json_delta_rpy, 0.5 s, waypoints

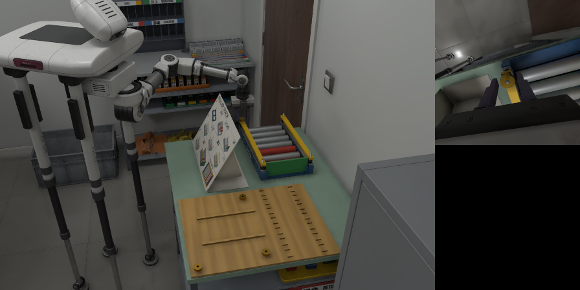R 605 460 107, 0 0 -100, 90 44 0, 40. Base. Camera 1137 -1371 1169, -29 79 -54, 94 33 -2

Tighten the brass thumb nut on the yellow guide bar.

{"arm": {"position": {"x": 0.0, "y": 0.0, "z": -0.3}, "rotation": {"roll": 0.0, "pitch": 0.0, "yaw": 0.1}, "grip": 0.15}, "base": {"forward": -0.1, "left": 0.1, "turn_left": 0.0}}
